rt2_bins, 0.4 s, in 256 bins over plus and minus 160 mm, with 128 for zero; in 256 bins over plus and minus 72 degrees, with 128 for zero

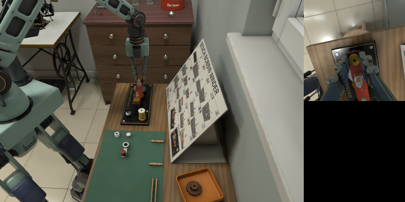R 283 472 876, 0 0 -100, 89 45 0, 24. Base. Camera 766 -279 1512, -37 65 -67, 89 46 -4

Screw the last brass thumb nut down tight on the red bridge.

0 128 128 128 128 128 118 183 128 128 128
